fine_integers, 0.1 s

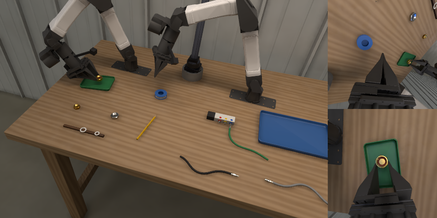R 240 -384 841, -14 49 -86, 97 26 -1, 29. L 212 -104 912, 30 -30 -91, 40 -83 40, 0. Camera 1046 244 1541, -69 -26 -67, -37 93 3
24007,-38384,84087,-16298,-21236,-4339,2912,21223,-10408,91245,26743,6488,3127,0

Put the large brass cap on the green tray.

23977,-38353,83818,-16313,-21227,-4332,1912,21243,-10417,91245,26739,6489,3128,0
